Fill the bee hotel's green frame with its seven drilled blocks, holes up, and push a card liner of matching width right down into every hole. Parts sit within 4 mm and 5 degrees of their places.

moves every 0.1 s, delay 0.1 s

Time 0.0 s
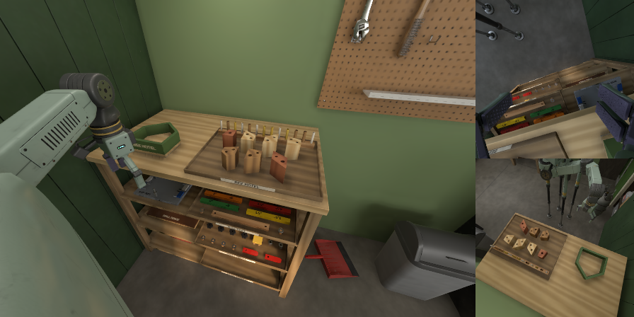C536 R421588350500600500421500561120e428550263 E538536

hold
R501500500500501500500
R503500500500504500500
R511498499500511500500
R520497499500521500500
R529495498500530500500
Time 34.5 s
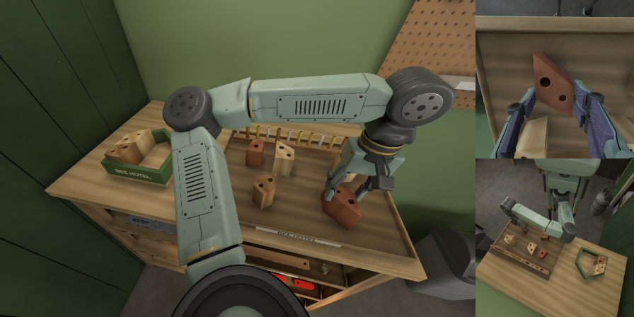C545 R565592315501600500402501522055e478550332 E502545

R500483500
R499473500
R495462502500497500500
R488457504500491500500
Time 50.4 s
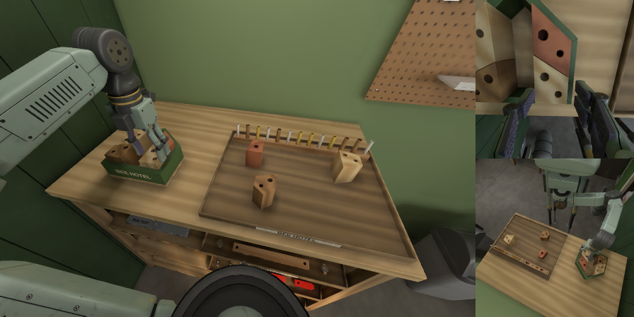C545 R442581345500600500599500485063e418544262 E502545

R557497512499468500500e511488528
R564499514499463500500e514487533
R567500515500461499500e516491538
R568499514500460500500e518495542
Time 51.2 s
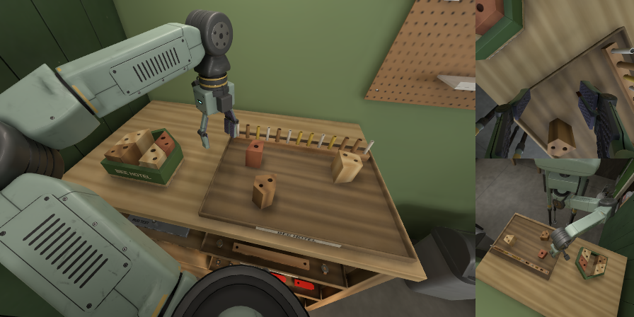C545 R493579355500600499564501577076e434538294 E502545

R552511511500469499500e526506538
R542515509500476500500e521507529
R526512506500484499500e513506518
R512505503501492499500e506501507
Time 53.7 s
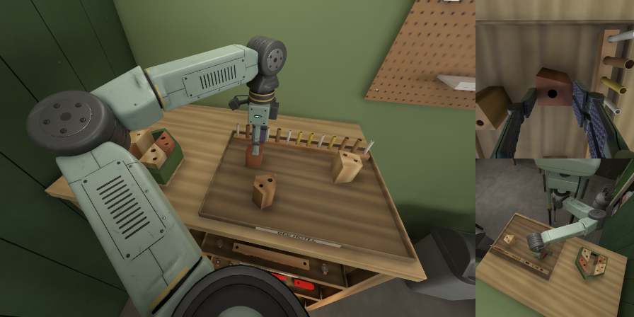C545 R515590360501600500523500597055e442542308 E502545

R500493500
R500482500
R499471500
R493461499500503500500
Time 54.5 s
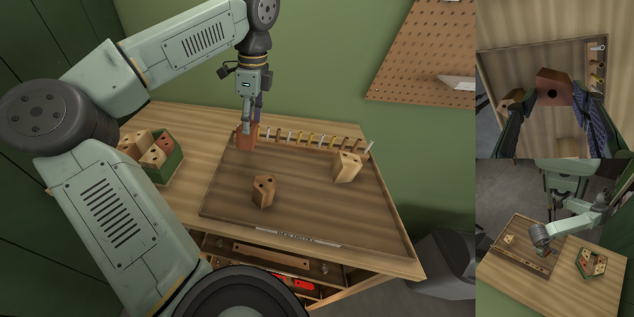C545 R503567358501600500543499590055e439537301 E502545

R435490491500532500500
R434499490500533501500e472511468
R434501491500532501500e476500460
R434501490500533501500e480497459
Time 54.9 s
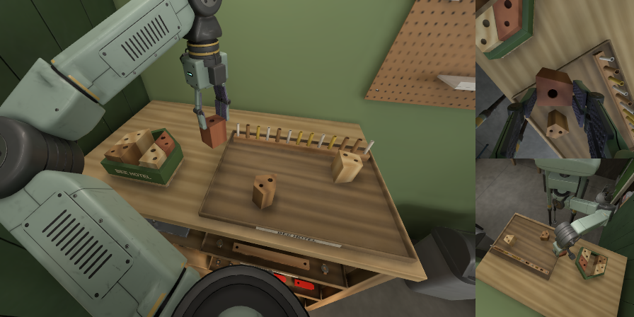C545 R476564354501600500578499562055e428541288 E502545

R434500490500533500500e483499461
R433501490500533500500e487498463
R433500490500533500500e490497466
R437500491501532501500e492500473
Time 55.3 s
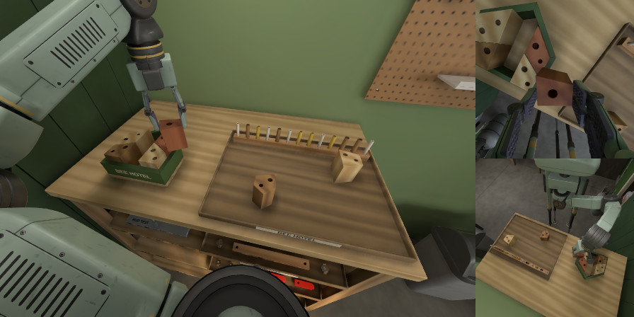C545 R449564350502600499598498521055e422541273 E502545

R439501492501531501500e494500478
R449504493500526501500e496499482
R459506494500520501500e496502488
R476505496500513501500
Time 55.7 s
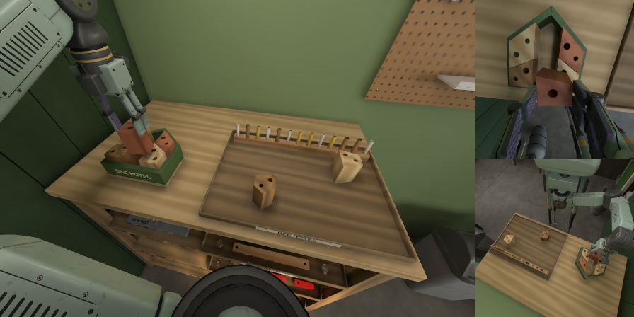C545 R428566347501600499599499483055e420541265 E502545

R488503498500507500500
R496501500
hold
hold
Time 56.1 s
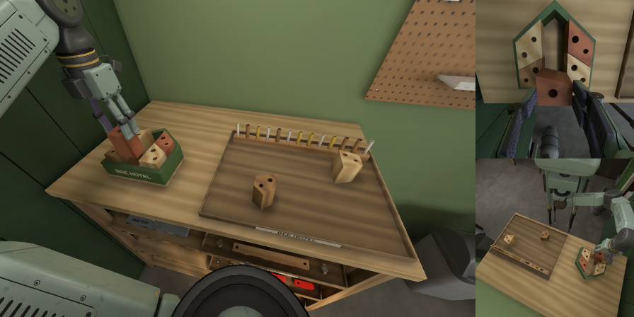C545 R424567347501600499597499477055e419543265 E502545

hold
R501500500500500501500
R501501500500500502500
R501503500
R500506500
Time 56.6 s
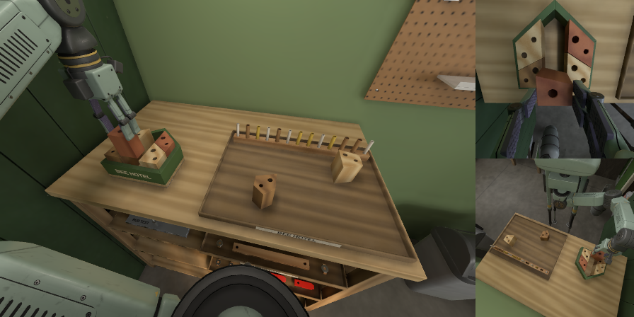C545 R425567347499600499597501477055e419542265 E502545

R500511500
R500515500
R501518499
R500521499
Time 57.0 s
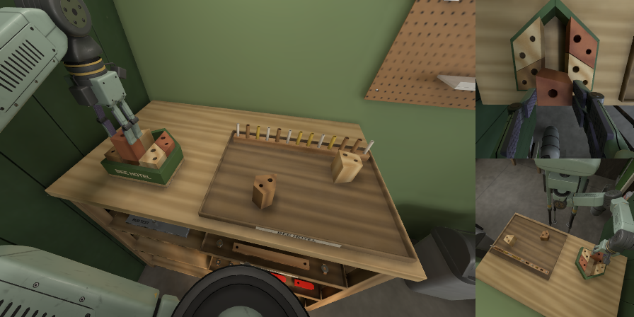C545 R425572347499600499597501477055e417545264 E502545

R500523500
R500522500e498503493
R500518499e500498491
R500514497e500496491
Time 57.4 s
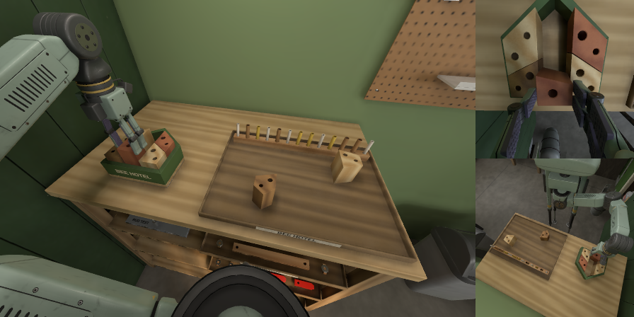C545 R425581347499600499597501477055e416547261 E502545

R499509498e500498494
Re500499497
R500502500
hold
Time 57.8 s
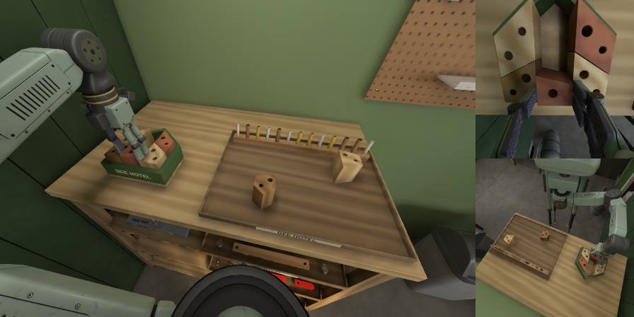C545 R424584346499600500597501477055e416547260 E502545

hold
hold
R500500499500500500510
R500500499500500500508
R500499500
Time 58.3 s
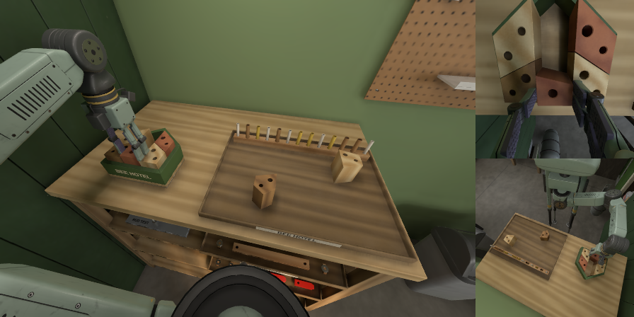C545 R424585346499600499597501477058e416547259 E502545

hold
R501498500500501500500
R504494499500503500500
R511489497500510500500
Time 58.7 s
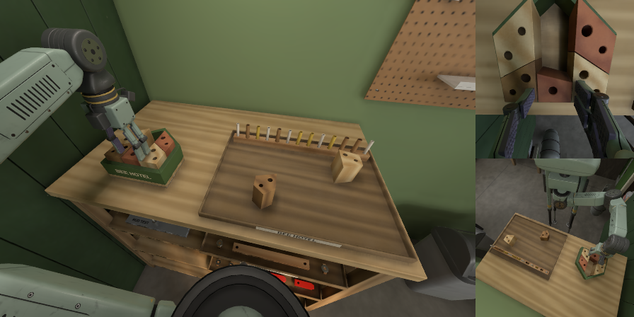C545 R425584346499600499597501476063e416546260 E502545

R521487495500520500500
R531489493500530500513
R539494491500537499500
R542499490499540499500e499504503
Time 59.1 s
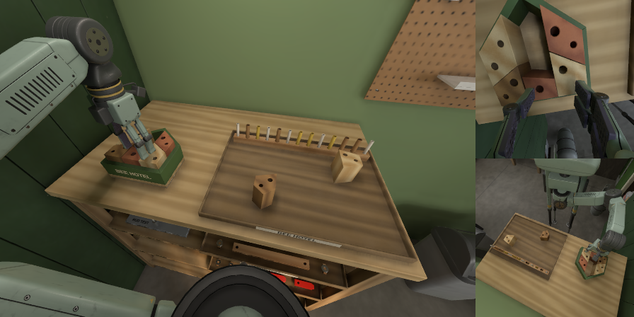C545 R435579344499600500585501447065e416547260 E502545

R543500489499542500500e502495501
R544499489499543500500e502495504
R543499489499541499500e500503510
R544500490499542498500e500505513
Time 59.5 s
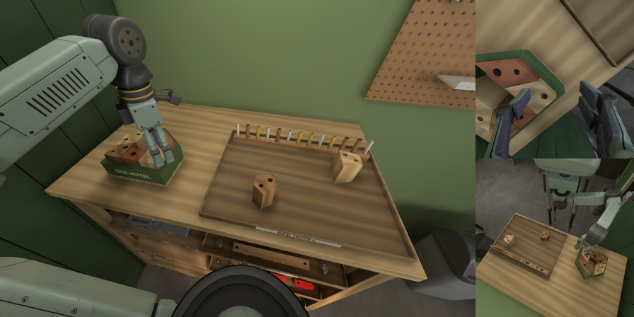C545 R452579339498600500540500408076e417546262 E502545

R543500490500541499500e504496510
R544500489500542499500e504496513
R544500489500542499500e503504521
R544500490499542499500e503508527
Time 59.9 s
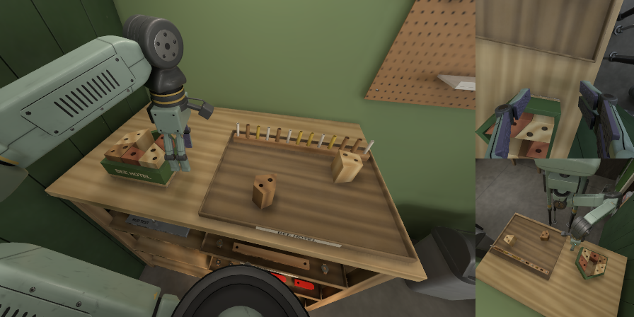C545 R470579335499600500481500402076e418546268 E502545

R544500490499542499500e507497522
R544499489499542499500e510492522
R544499489500542499500e510499528
R544500490500541499500e511507536
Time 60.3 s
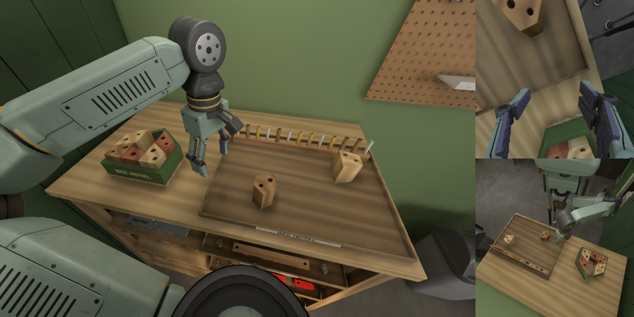C545 R488579330499600500429499430076e422545279 E502545

R543500491500541499500e514508539
R543501490500542499500e517508540
R542505490499540499500e518497530
R538510490499536499500e518494524
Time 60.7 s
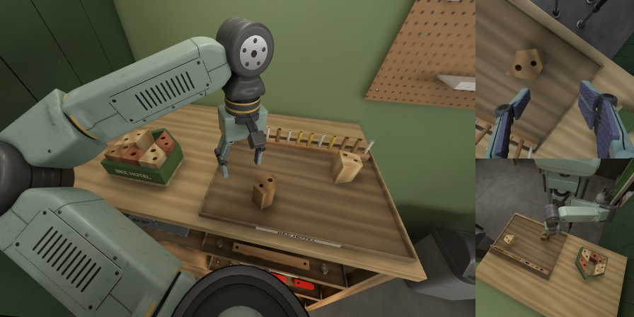C545 R506579326500600500402500482076e429546294 E502545

R530513492500529499500e514501522
R521513495500520499500e509508519
R512508498500511499500
R505502499500504499500
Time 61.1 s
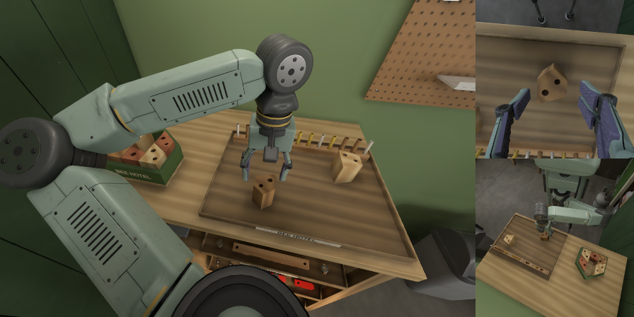C545 R518584323500600499402500520076e434547301 E502545

hold
R500500500500500500500
hold
hold
R499504500500501500500
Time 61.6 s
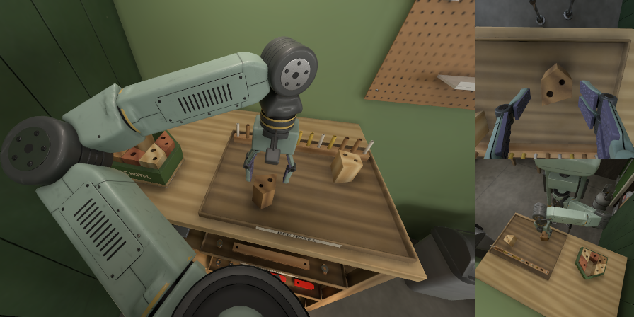C545 R518584323501600499402501522076e434547302 E502545

R498508500
R498512500
R499512500
R500510500
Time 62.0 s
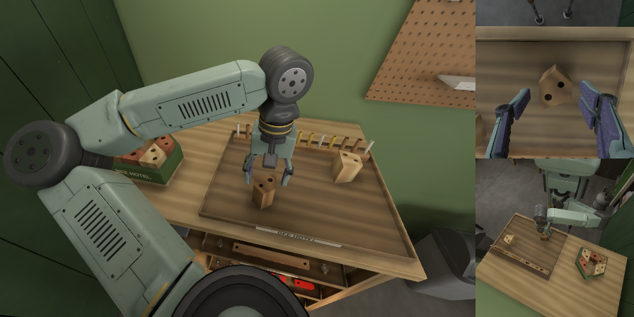C545 R518589323501600499403501523076e433550302 E502545

R500505500500500500472
R500502500
hold
hold
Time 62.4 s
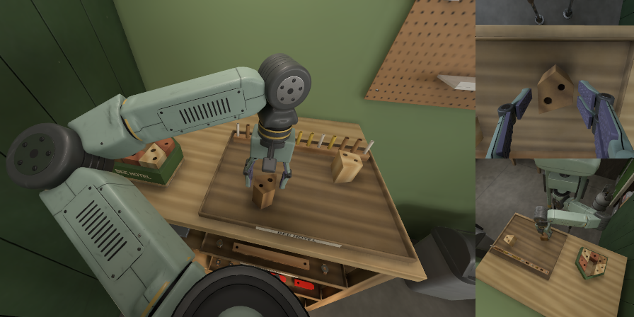C545 R518590323501600499403501523064e432551302 E502545

hold
hold
hold
R500500500500500500491
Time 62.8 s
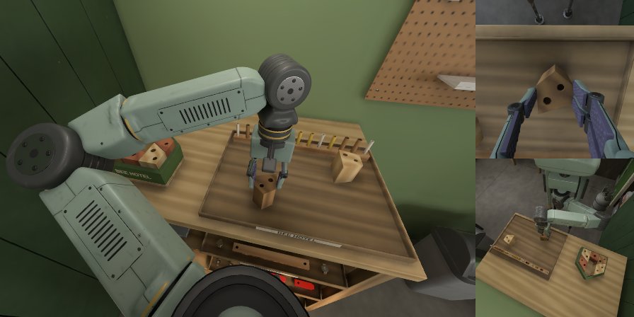C545 R518590323500600499403501523055e432551302 E502545

hold
R500497500
R500493500
R500483500
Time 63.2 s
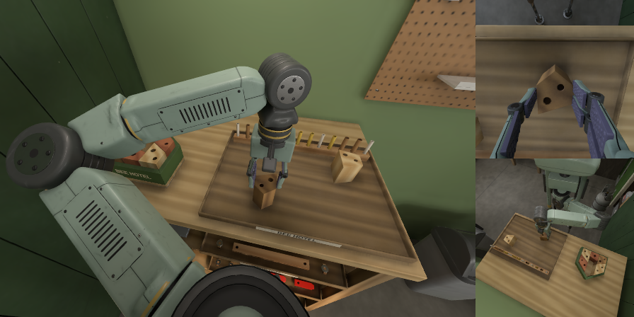C545 R518589323500600499403501523055e433550302 E502545

R499473501500499500500
R496462503500496500500
R491458505500491500500e502478488
R481458510500481500500e498476480
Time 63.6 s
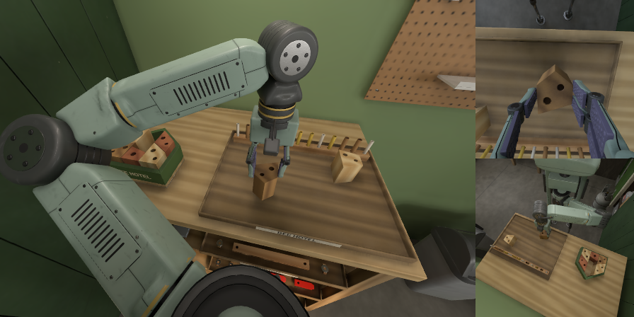C545 R516575324501600499401501517055e434544299 E502545

R472464516500471500500e494477473
R466477520500465500500e491483471
R462488522500461501500e491486470
R460496523500459501500e491489471
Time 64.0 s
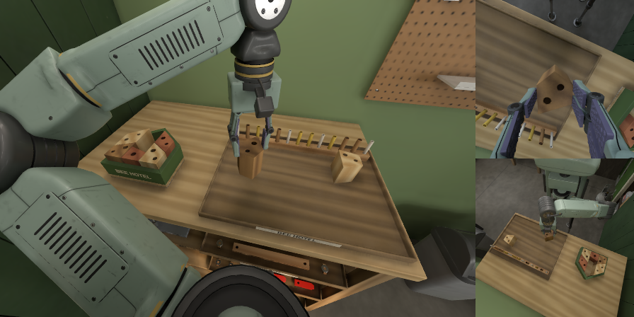C545 R503564332501600499404501470055e431536288 E502545

R459499524500458501500e493489473
R460500523500458500500e494495480
R461500523500459500500e493503489
R460500523500459501500e495503492
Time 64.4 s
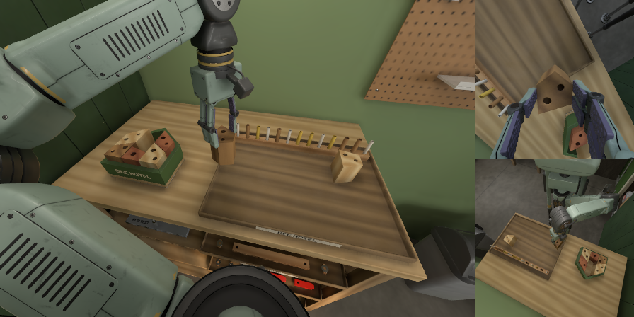C545 R486564341501600499438500421055e428534280 E502545

R461501523500460501500e495506498
R461500523500459501500e497504498
R461501523500459501500
R461500522500459501500e499502501
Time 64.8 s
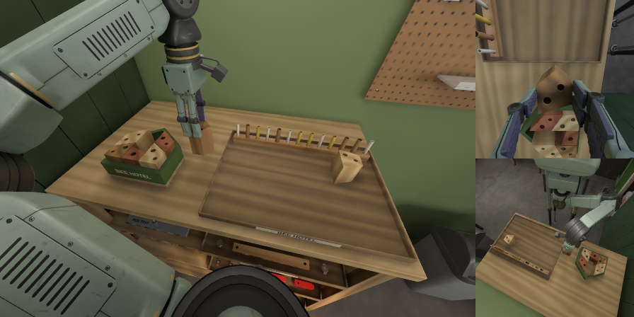C545 R470564351501600499493499400055e427535279 E502545

R461500522500459501500e499505505
R461501523500459501500
R460501524500459501500
R461499523501460501500
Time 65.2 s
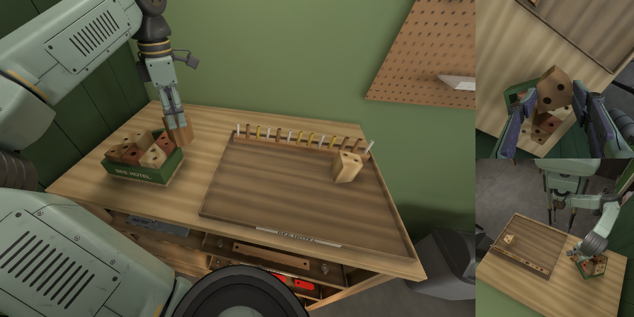C545 R454564360501600499550498413055e427535281 E502545

R461500523500460501500
R462500523500460501500
R464501522500462501500
R471504518501469501500
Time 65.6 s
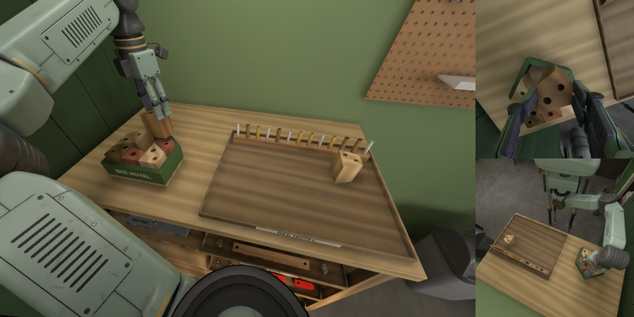C545 R438565369502600499588498453055e431534285 E502545

R477506514501475501500
R487505509500485501500
R494503505500493501500
hold
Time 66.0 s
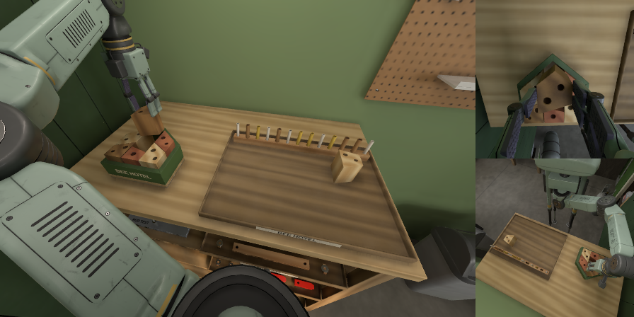C545 R431567374501600499597499477055e432535289 E502545

hold
R500499500500500500500
hold
hold
R500500500501500500500
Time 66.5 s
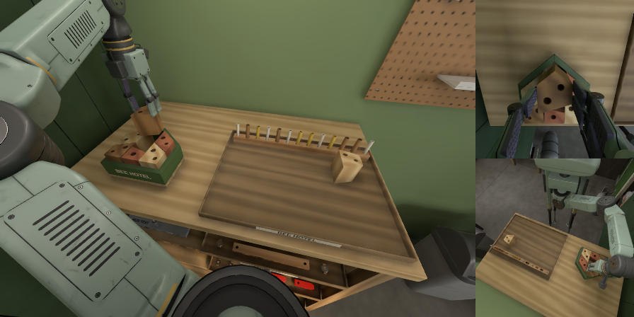C545 R431567374500600499597499478055e432535289 E502545

R500501500501500501500
R500503500
R500506500
R500511500
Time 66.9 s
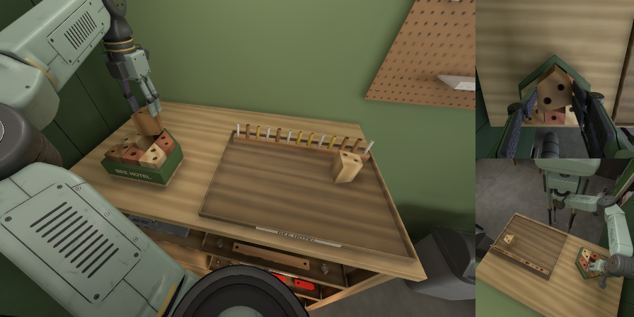C545 R431567374500600500597501478055e431535288 E502545

R500515500
R500519500
R500521500
R500522499
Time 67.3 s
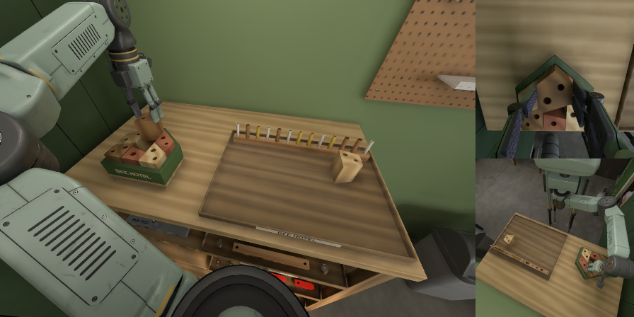C545 R431574374499600500597501478055e429538286 E502545

R501522500
R501518501
R500514502
R500509502
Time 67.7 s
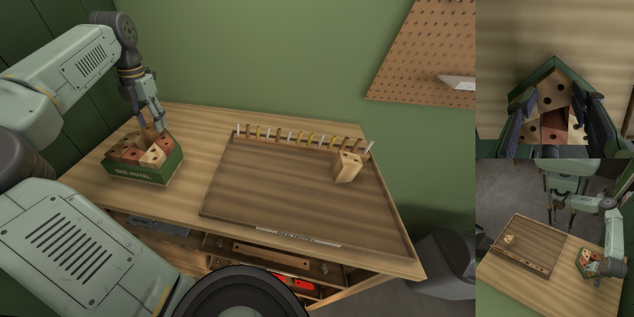C545 R431583374499600500597501478055e427541286 E502545

R500505501
hold
hold
hold
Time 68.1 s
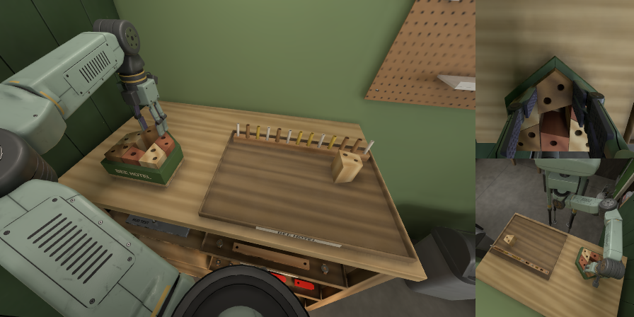C545 R431585374499600500597501477055e426542286 E502545

R501500501501500500510
R501500501501500500508
hold
hold
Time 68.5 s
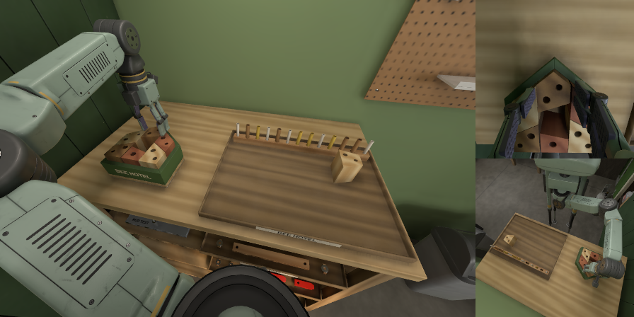C545 R431585375499600501597501477063e426542286 E502545

R501497499500501500500
R505493498500503500500
R516489497500510500500
R531488494500519500500
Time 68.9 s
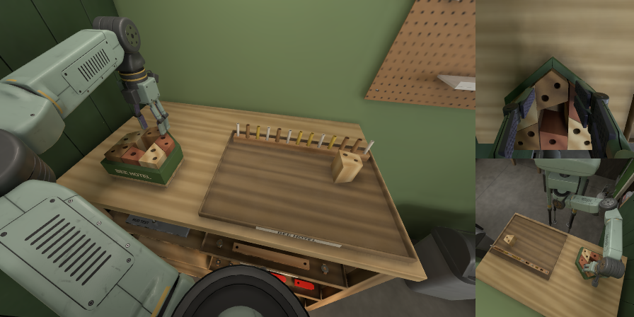C545 R434582374500600501596501471063e427541285 E502545

R546490491499527500513
R558494489499534500500
R564498488499537500500
R566500487500538499500
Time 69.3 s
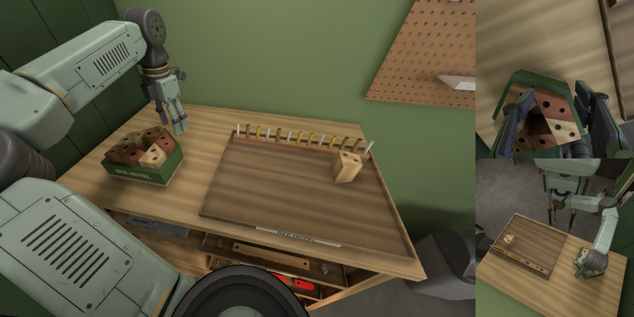C545 R456579370499600501574501433063e428539286 E502545

R565500488499538499500
R566500488499539499500
R565499488499538499500
R566499487500539499500
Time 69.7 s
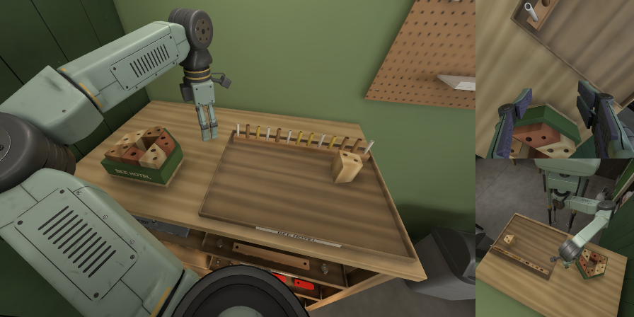C545 R483579364500600500528500404076e431540293 E502545

R564499488500538499500
R566500487500539499500
R565500488499538500500
R565500487499539500500e531500533
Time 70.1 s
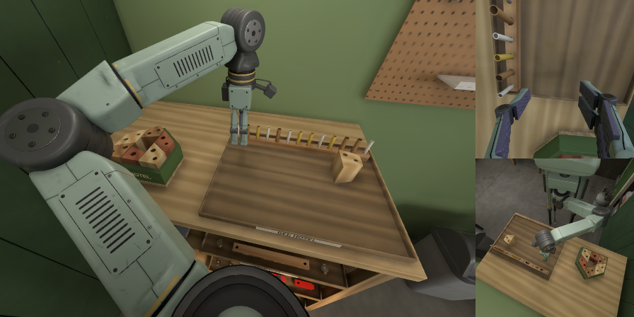C545 R509579359500600500474500403076e440542305 E502545

R566499488500539499500
R564499488500538499500
R564500488500538499500
R565500488500538499500
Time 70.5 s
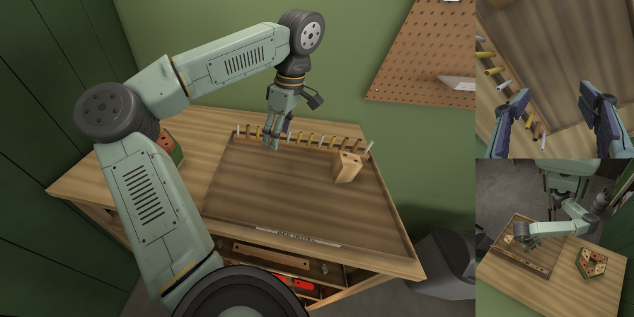C545 R536579354500600500426500432076e456542319 E502545

R564500488500537499500
R564499487500537499500
R563501488500537499500
R563504488500537499500
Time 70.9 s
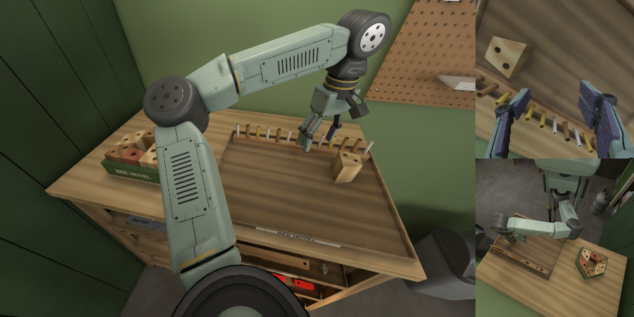C545 R562579349500600499402500479076e478544330 E502545

R558509489500534499500
R545514491501527499500
R531514494501518499500
R518509497501510499500
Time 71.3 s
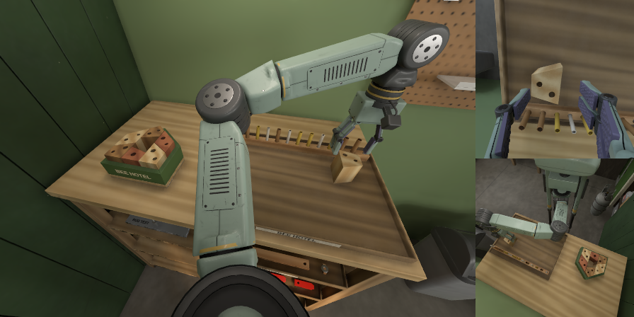C545 R582584344500600499402500520076e496548334 E502545

R507502499500504499500
hold
R500500500
hold
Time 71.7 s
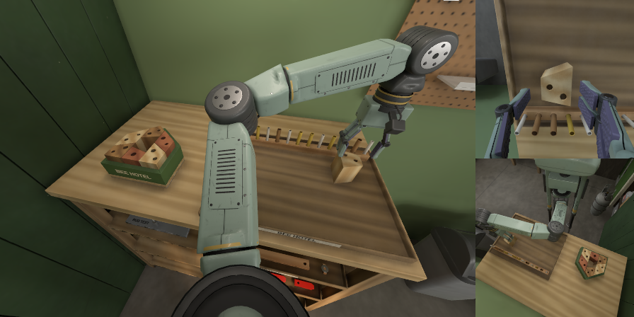C545 R584584344501600499403501523076e497549334 E502545

hold
R499504501
R499509501
R499513500
R500514499
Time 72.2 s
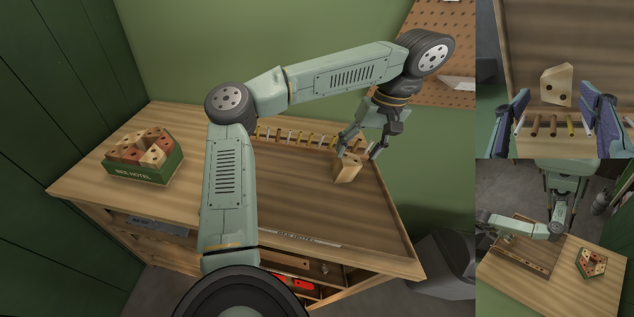C545 R584586344501600499403501523076e497550335 E502545

R500510500
R500505501500499500472
hold
R500501500
